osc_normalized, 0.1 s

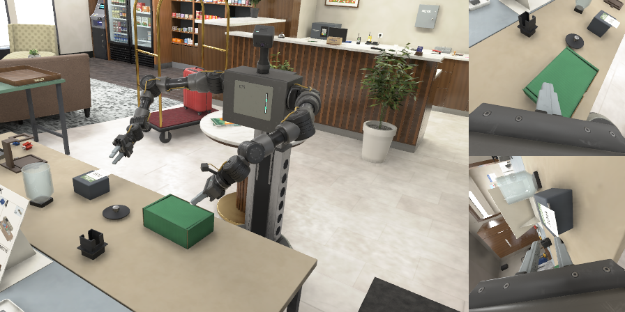R 619 -463 122, 91 24 -34, -35 1 -94, 29. L 761 145 176, 33 -63 -70, -88 -47 0, 0. Base. Camera 1729 908 904, -78 -48 -40, -55 84 5

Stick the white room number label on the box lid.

[0.041, -0.003, -0.058, -0.002, -0.073, 0.004, 0.46, 0.000, 0.000, 0.000, 0.000, 0.000, 0.000, 1.00, 0.000, 0.000, 0.000]
